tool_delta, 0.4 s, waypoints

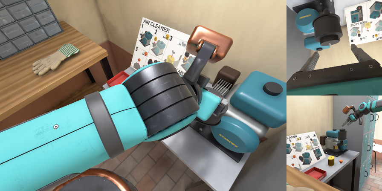R 127 302 228, 54 64 55, -71 0 71, 101. Camera 1363, -7 80 59, 100 8 0

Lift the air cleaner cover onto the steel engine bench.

R501484517501492500500
